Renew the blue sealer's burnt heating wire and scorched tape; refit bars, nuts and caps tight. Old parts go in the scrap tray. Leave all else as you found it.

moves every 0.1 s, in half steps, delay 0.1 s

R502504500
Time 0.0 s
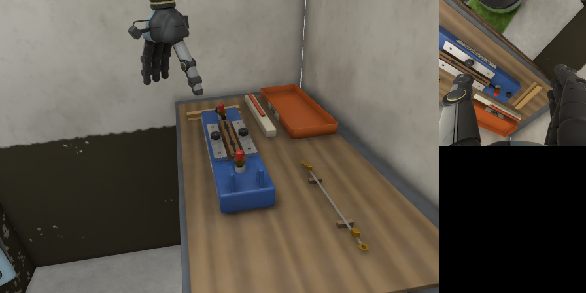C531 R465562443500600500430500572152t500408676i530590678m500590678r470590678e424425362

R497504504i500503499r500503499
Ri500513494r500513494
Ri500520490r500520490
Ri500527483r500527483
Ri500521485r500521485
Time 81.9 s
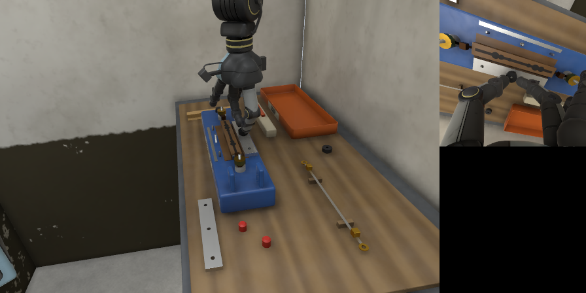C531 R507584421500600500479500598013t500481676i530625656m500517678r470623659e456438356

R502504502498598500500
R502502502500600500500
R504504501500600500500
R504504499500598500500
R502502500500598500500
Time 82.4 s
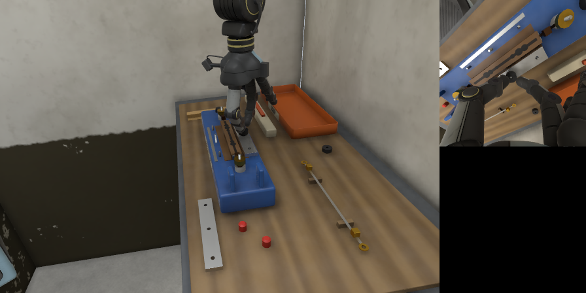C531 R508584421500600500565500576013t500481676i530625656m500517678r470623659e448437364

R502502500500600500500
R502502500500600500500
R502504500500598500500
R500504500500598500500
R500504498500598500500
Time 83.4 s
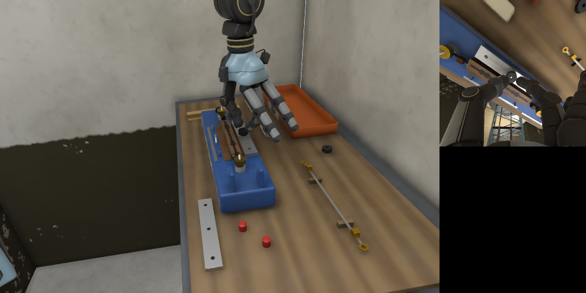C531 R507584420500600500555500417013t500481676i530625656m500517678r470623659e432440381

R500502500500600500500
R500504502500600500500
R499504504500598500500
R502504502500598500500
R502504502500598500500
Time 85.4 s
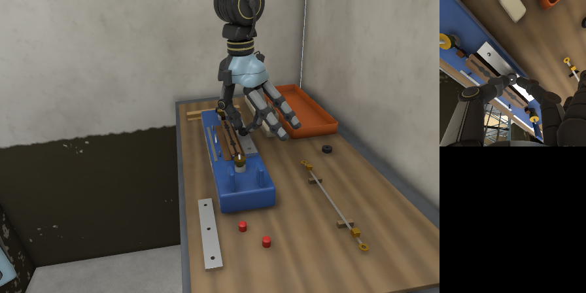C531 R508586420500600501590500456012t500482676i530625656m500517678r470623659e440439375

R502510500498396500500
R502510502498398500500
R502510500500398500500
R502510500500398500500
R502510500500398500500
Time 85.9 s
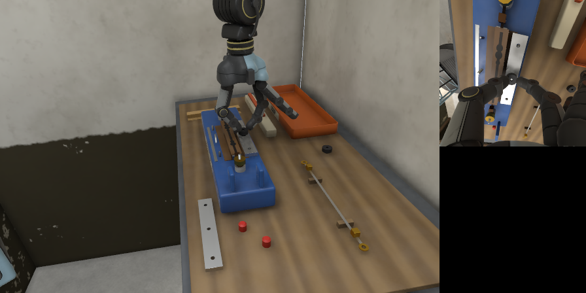C531 R507586421500600500589500546012t500481676i530625656m500517678r470623659e447438366

R502510502500398500500
R502510502500398500500t500499500
R502510502500398500500
R502510502500398500500
R502510502500398500500
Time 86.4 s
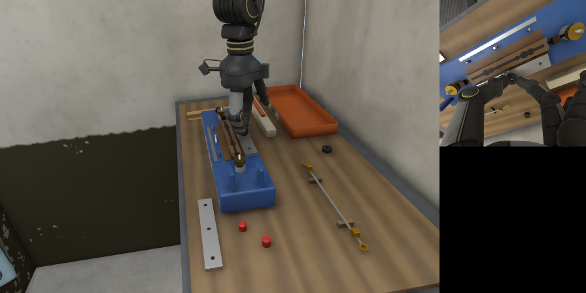C531 R507586421499600500517500599012t500481676i530625656m500517678r470623659e455439358

R502510502500398500500t500499501
R502510502500398500500
R502510502502398500500
R502510502502398500500
R502510500500396500500
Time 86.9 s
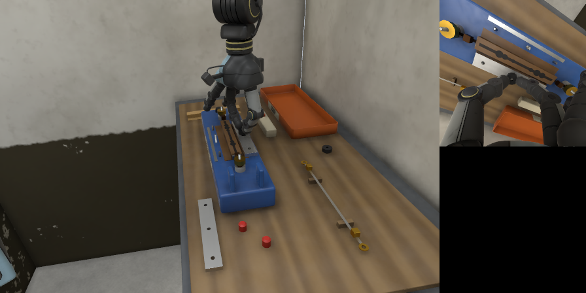C531 R507586420500600500432500573012t500481675i530625656m500517678r470623659e463441350

R500510502500396500500
R500510502502398500500
R502510502502398500500m500499501
R502510502500398500500
R502510502500398502500
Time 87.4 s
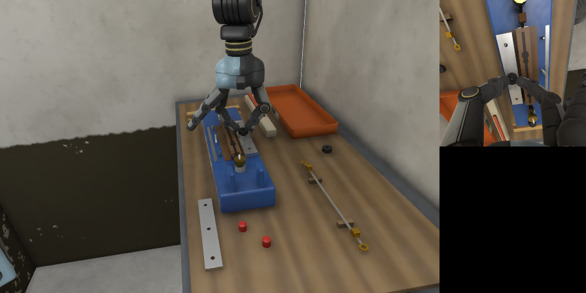C531 R507586420501600500401501489012t500481676i530625656m500517678r470623659e472444340

R502510502500400502500t500499502m500499500
R502502502500430500500
R500494502500470500500
R500494502m500499499
Rt500499500m500500499
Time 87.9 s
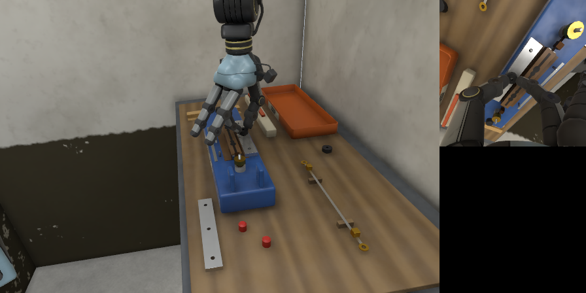C531 R507584420500600500423500436013t500480677i530625656m500516679r470623659e476447335

Rt500501499
hold
R502502502500502500500t500501499
R502504502500532500500
R501504504500570500500
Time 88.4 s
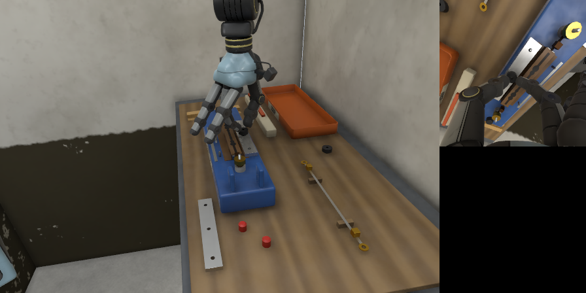C531 R507584420500600500418500443012t500481676i530625656m500516678r470623659e475446336

R501502506500592500500
R501502504500598500500
R502504502500598500500
R501502504500598500500
R501502504500598500500
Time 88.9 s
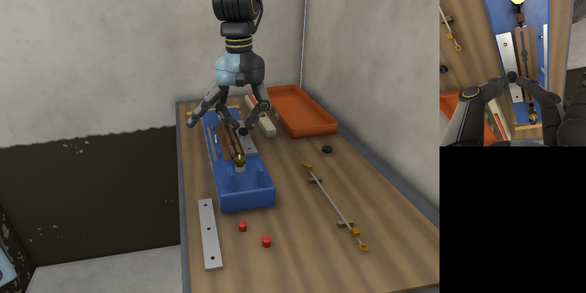C531 R507584420500600500404500528011t500481676i530625656m500516678r470623659e466441345

R501502504500598500500
R502504502500598500500
R504504503500598500500
R504502503500600502500
R504502503500602502500
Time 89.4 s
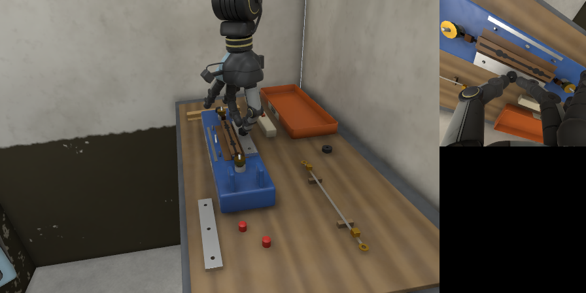C531 R507584421500600500464500593012t500481676i530625656m500516678r470623659e458439353

R504504503500602500500
R504504503500602500500
R504504501500600500500
R504510501500572500500
R502518502
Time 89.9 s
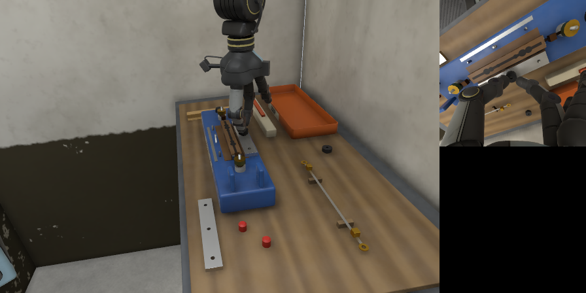C531 R508584421500600501548500588012t500481676i530625656m500516678r470623659e451438361

R500518502498476500500
R500514502498428500500
R500512502500402500500
R502512502502394500500
R500512502500394500500t500498501
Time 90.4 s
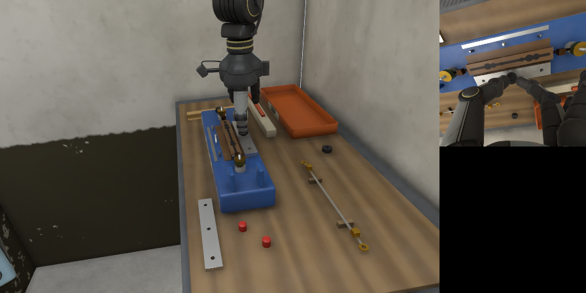C531 R507585421500600500492500600010t500483675i530625656m500516678r470623659e456439357

R500512502500394500500
R500512502500394500500
R500512500502394500500
R500512500502394502500t500497501
R502512500500396502500
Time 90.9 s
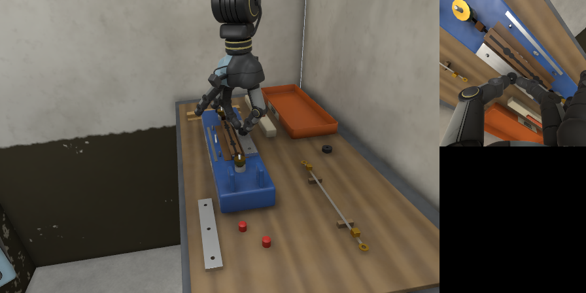C531 R507585420500600500414500551011t500483675i530625656m500517678r470623659e465441348

R502512502500400500500t500497502
R502510502500400500500t500496502
R502510502500400502500
R502512502500400502500t500496502
R502510502502400502500e534518451
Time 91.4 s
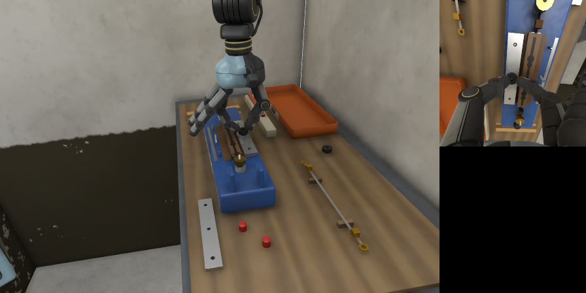C531 R507585420501600499407500464011t500482675i530625656m500517678r470623659e473445339

R502504502502428502500e523510457
R502496502500466502500t500495502
R499494504
R501496504500498500500t500498501
R504502501t500502499
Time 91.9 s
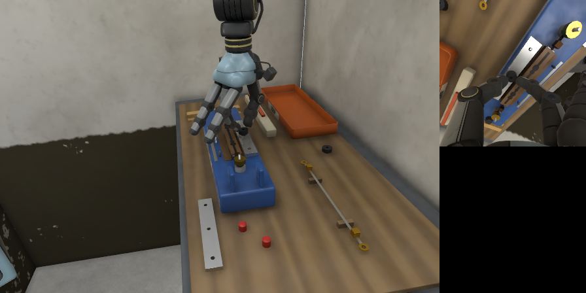C531 R507584420500600500423500436015t500478677i530625656m500517678r470623659e476447334

Rt500503499
R502504502500502500500
R502504502500528500500
R502504502500566500500
R499502504500590500500
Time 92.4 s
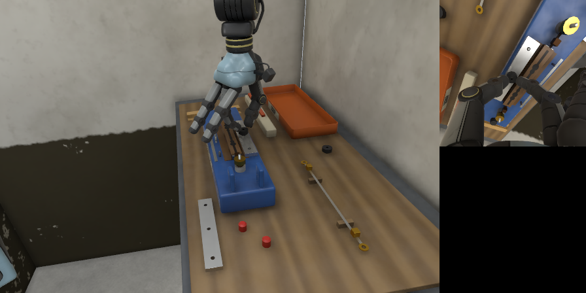C531 R507584420500600500411500455013t500481676i530625656m500517678r470623659e474446336

R501502504500596500500
R501502504500598500500
R501502504500598500500
R501502504500600500500
R504504503500600502500
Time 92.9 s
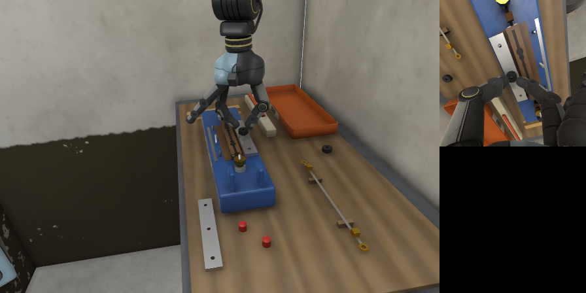C531 R507584421500600500410500543013t500481676i530625656m500517678r470623659e465441346

R504504503500600502500
R504504503500600500500
R504502503498600500500
R502502502498600500500
R504504503500600500500
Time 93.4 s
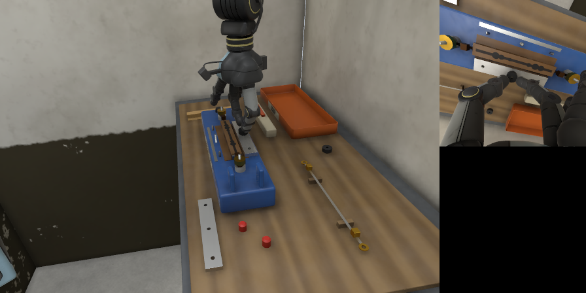C531 R507584421500600500481500598013t500481676i530625656m500517678r470623659e457438355

R502504502500600500500
R504504501500600500500
R504504501500600500500
R504502501500600500500
R502502500500600500500
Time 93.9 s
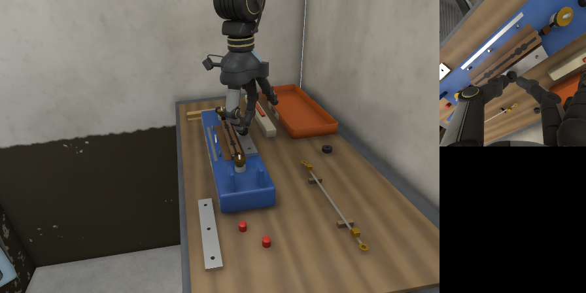C531 R508584421500600500568500574013t500481676i530625656m500517678r470623659e449437363

R502504500500600500500
R502504500500600500500
R502504500500600500500
R502504500500600500500
R500504500500600500500
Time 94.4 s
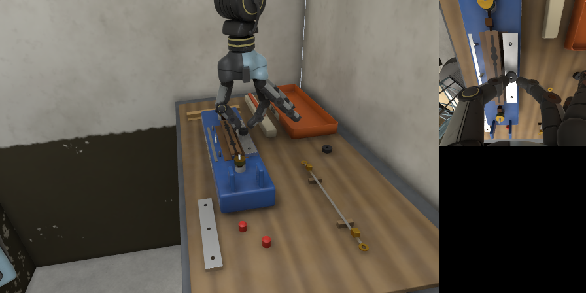C531 R508584420500600501599500489013t500481676i530625656m500517678r470623659e442438371

R500502500500600500500
R500502500498600500500
R500504500498600500500e465496518
R500506500500600500500
R500504498500600500500
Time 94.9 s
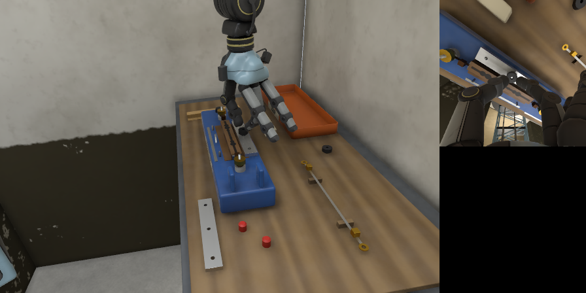C531 R508584420500600500551500414013t500481676i530625656m500517678r470623659e434439379

R500502502500600500500
R499502504500600500500
R500504502500600500500
R500504502500600500500
R500504502498598500500
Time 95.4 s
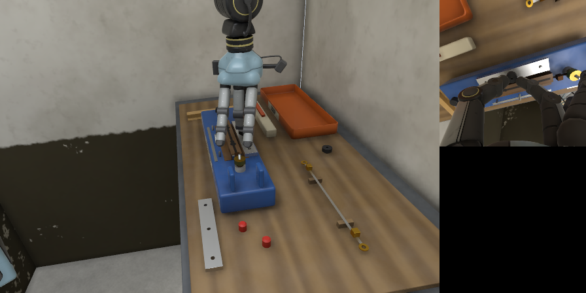C531 R507584420500600501461501408013t500481676i530625656m500517678r470623659e426443388

R502504502498594500500
R502512502500564500500
R502520502
R502518500500472500500
R504510501500428500500
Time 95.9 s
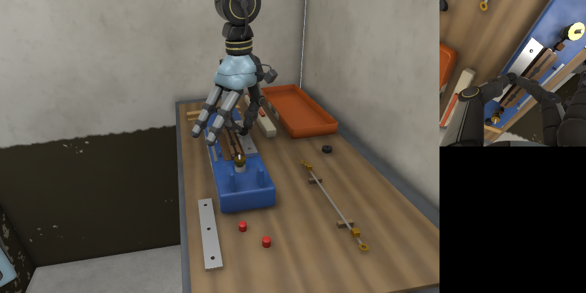C531 R507586420500600500429500430012t500481676i530625656m500517678r470623659e423446393

R502508500498404500500
R502508500498398500500
R500508502498396502500
R502508500498396502500
R502510502500396502500
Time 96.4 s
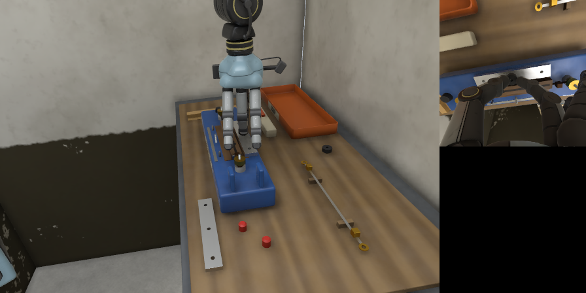C531 R508586420501600500510500401012t500481676i530625656m500517678r470623659e431441384

R502510500500396502500
R502508500498398500500
R502508500498398500500
R500510500498396500500
R502510500500396502500
